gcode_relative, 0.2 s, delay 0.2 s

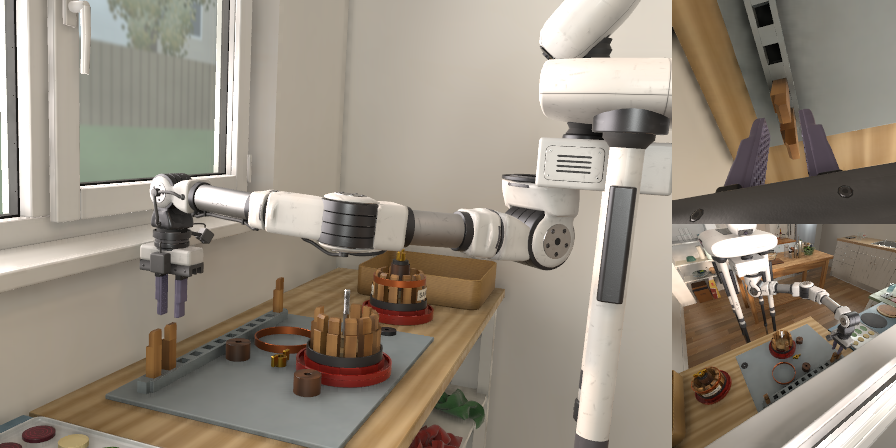R 869 204 148, 0 0 -100, -100 0 0, 28. Base. Camera 147 1206 494, 36 -92 -14, -93 -37 5

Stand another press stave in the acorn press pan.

G91 G1 X0.0 Y0.4 Z-17.8 A0.0 B0.0 C0.2 S20.8
